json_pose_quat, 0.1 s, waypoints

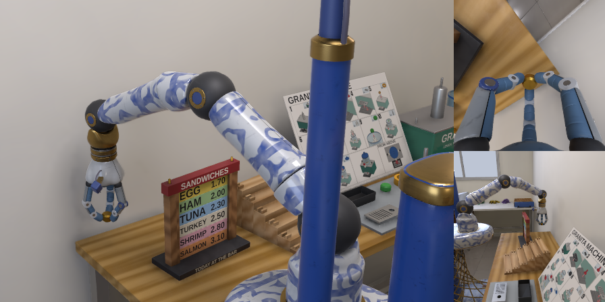R 643 143 101, 1 0 -100, 94 34 1, 20, tips 0 -18 146, 16 9 146, -16 9 146. Base. Camera -671 797 865, 73 -56 -38, -61 -79 1
{"arm": {"position": [0.643, 0.143, 0.101], "rotation": [0.003, 0.573, 0.820, 0.003], "gripper": 0.020, "thumb": [0.000, -0.018, 0.146], "index": [0.016, 0.009, 0.146], "middle": [-0.016, 0.009, 0.146]}, "base": [0.000, 0.000, 0.000]}

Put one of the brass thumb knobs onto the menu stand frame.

{"arm": {"position": [0.634, 0.140, 0.120], "rotation": [-0.002, 0.465, 0.885, 0.002], "gripper": 0.006, "thumb": [0.000, -0.010, 0.142], "index": [0.006, 0.003, 0.140], "middle": [-0.005, 0.003, 0.140]}}
